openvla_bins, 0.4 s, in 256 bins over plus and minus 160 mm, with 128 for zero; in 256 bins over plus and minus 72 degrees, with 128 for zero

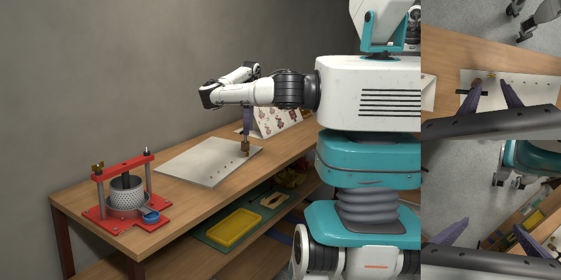R 671 -174 1286, 0 93 36, -100 -2 5, 128. L 160 -43 1552, 0 94 35, -32 33 -89, 54. Base. Camera 645, 0 -93 -36

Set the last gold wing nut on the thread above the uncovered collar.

128 128 128 128 128 128 255 128 136 130 128 131 129 108 128 128 128
